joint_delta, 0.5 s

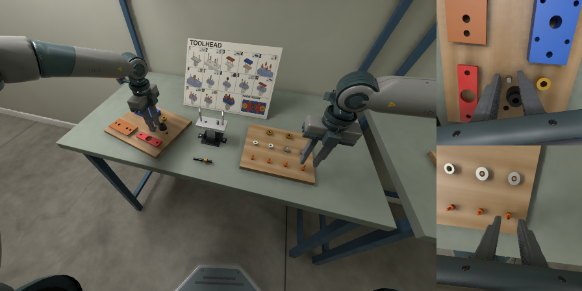R joints 101 58 -105 126 -89 82 -99, 485 -289 925, -1 0 -100, -24 -97 0, 30. L joints 104 37 -124 84 -75 67 -63, 685 296 880, -1 0 -100, 97 -24 -1, 30. Torso joints 678. Base. Head 2 49. Camera 134 2 1400, 65 2 -76, 3 -100 0

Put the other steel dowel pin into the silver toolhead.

L499499500499501501499470
